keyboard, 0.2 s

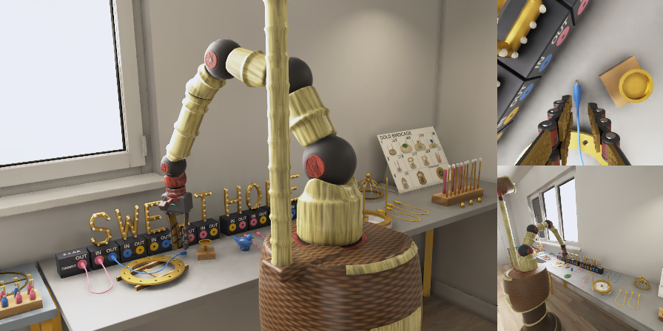R -248 617 1541, 2 100 6, 94 0 -35, 23. Base. Camera 671, -1 22 97, 100 3 0

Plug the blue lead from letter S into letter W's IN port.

> f7 w3
